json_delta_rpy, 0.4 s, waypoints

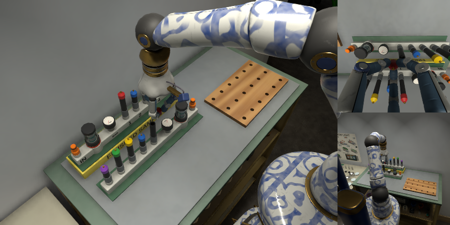R 517 219 181, 1 -1 -100, 42 91 0, 14, tips 0 -16 145, 12 7 146, -13 8 146. Base. Camera 123 524 770, 48 -42 -77, -66 -75 -1

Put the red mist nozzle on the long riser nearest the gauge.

{"arm": {"position": {"x": -1.5, "y": 22.5, "z": -9.1}, "rotation": {"roll": 0.6, "pitch": 0.0, "yaw": 0.0}, "grip": 0.00, "thumb": {"thumb_x": 0.0, "thumb_y": 13.9, "thumb_z": -6.9}, "index": {"index_x": -17.7, "index_y": -10.1, "index_z": -10.9}, "middle": {"middle_x": 18.1, "middle_y": -10.8, "middle_z": -11.0}}}
